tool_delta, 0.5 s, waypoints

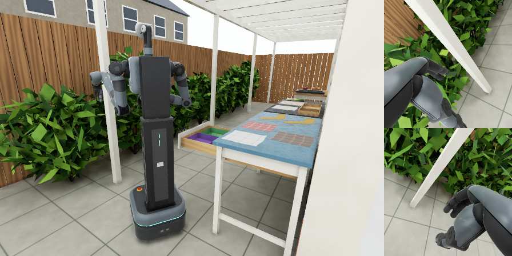R -440 328 1750, 1 100 0, -63 1 78, 44, tips 17 16 124, 26 77 125, 6 77 125, -15 77 121. L -776 269 1707, 0 100 0, 40 0 -92, 96, tips 17 13 122, 29 -106 123, 6 -107 125, -18 -107 121. Base. Camera 1297, 0 29 96, 100 -1 0

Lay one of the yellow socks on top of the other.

R500500499500500501499t500500500i500501500m500500500r500500500 L500501500500500500500 B549500490
